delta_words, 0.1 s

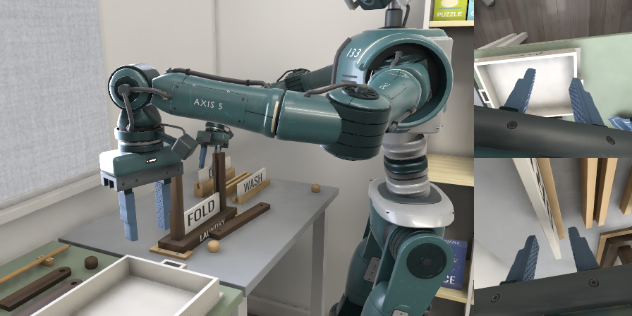R -112 462 1585, -19 91 -37, 89 0 -46, 40. L -139 281 648, 1 100 -1, -73 0 -68, 45. Base. Camera 560, 0 26 96, 100 2 0

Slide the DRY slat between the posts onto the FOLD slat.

R down 20 tipaway 0 L right 0 B500500500
